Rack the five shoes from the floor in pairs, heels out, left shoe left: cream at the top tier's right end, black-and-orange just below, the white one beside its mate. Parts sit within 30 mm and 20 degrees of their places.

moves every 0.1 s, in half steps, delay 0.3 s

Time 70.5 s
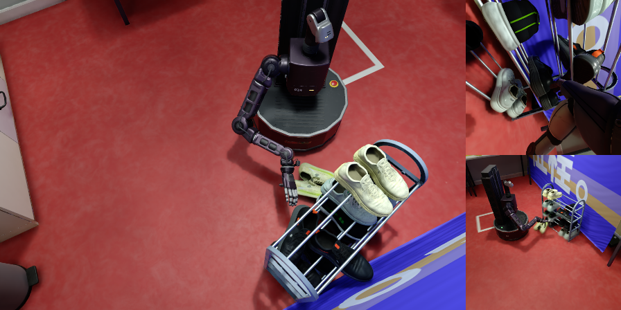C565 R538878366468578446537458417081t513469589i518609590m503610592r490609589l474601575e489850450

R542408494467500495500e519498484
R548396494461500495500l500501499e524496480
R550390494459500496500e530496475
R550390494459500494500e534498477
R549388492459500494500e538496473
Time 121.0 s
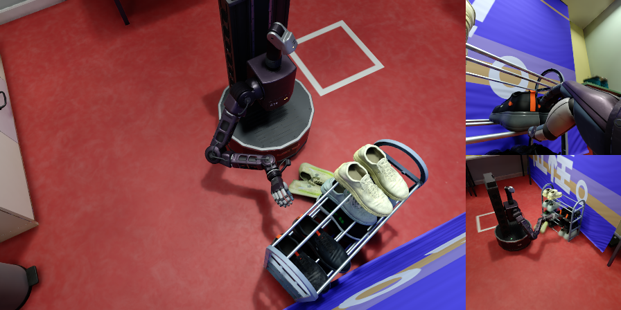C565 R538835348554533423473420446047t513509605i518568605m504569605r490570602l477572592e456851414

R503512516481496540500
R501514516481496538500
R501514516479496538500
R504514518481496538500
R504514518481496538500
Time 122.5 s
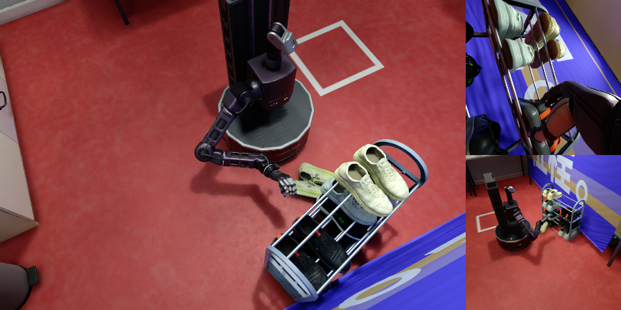C565 R538845358528531409559420491048t513509605i518570605m504569605r490570602l477572592e445840411

R498516520477494536500
R496516518475494536500e488480497
R496518520475492534500
R494516521475492534500
R494518523475492534500
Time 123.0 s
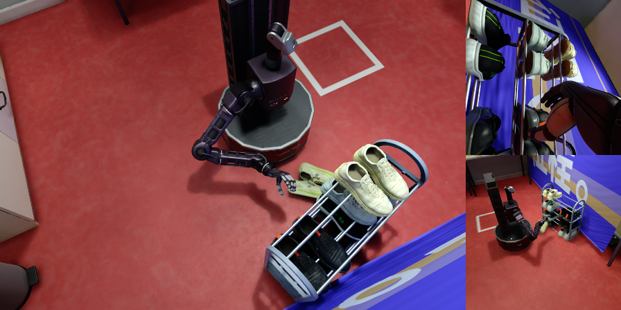C565 R537848363525521406580440508048t513509605i518570605m504569605r490570602l477572592e442837412

R494518523475490534500
R492518523475490532500
R494516521475490532500
R494516521477492530500
R494514519478492528500
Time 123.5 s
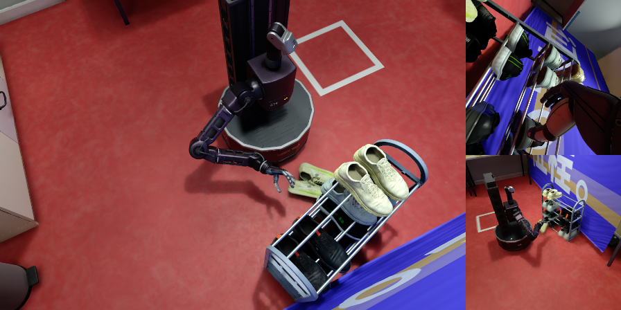C565 R536852368527508404592468523048t513509605i518570605m504569605r490570602l477572592e439833412

R495512514484494524500
R497508510487496517500
hold
hold
hold
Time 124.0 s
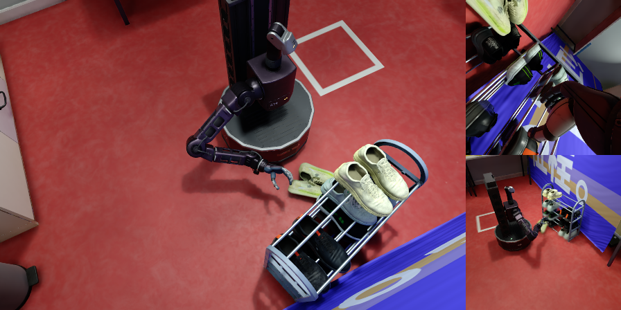C565 R534856372533498406594496533048t513509605i518570605m504569605r490570602l477572592e436830413

B500501500
B500508503
B499520508
B499535513
B499547517
B498556520
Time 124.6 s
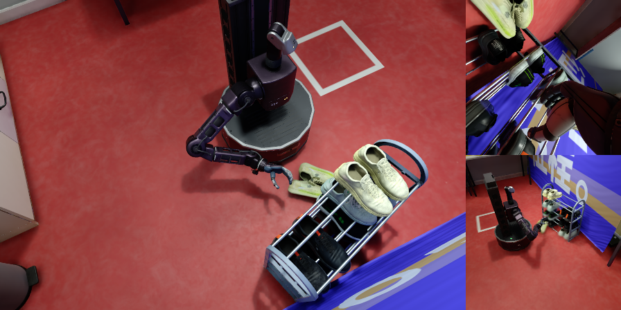C565 R535856373534497406594500534048t513509605i518570605m504569605r490570602l477572592e437829413

R500500500 B498562522
B497565524
B498567524
B498564524
B498560522
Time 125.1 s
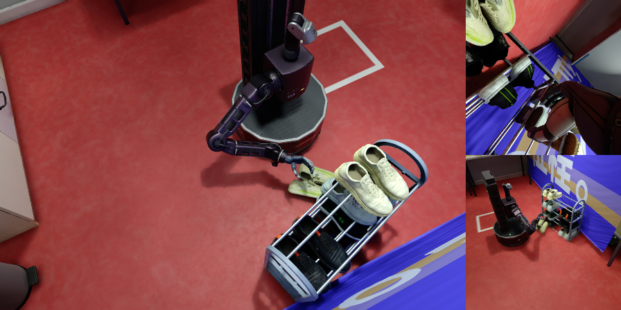C565 R564856386539497408592500540048t513509605i518570605m504569605r490570602l477572592e463829420

B498552519
B498542515
B499530511
B500516506
B500505502
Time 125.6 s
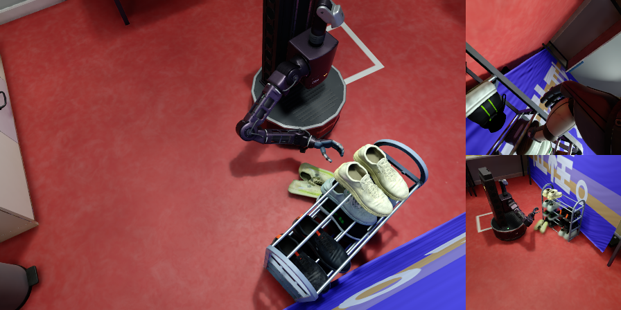C565 R600856406547497412588500547048t513509605i518570605m504569605r490570602l477572592e497829432

B498499500
hold
hold
hold
R514500481t500504500i500496500m500496500r500496500l500497500
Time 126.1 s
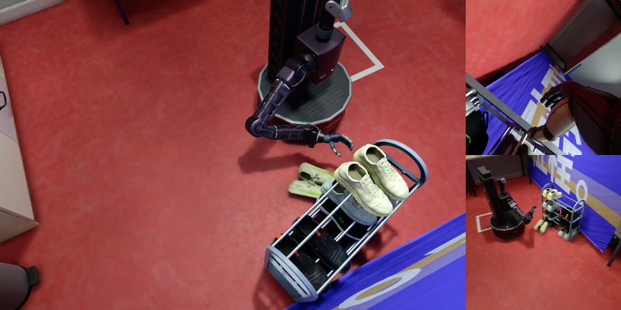C565 R608856412549497413587500549048t513509605i518570605m504569605r490570602l477572592e505829435

R527500461t500509500m500497500l500496500
R539500446t500504500m500497500
R539498444t501512498i500493499m500496499
R536498451t500499500i500499500m500499500
R526498457500498500500i500501500
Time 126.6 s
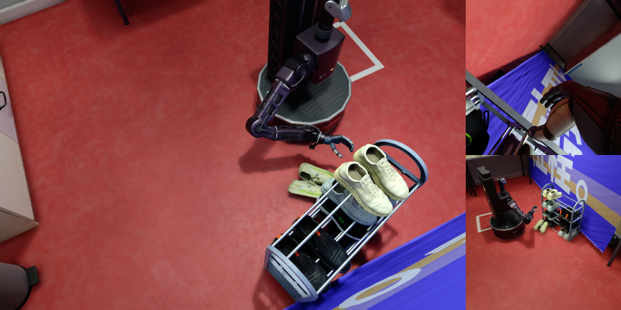C565 R610856409549497413587500549043t513512605i518567605m504567605r490568602l477569592e507830435

R521498466
R517498470t500497500
R517498470
R516498472
R511498483
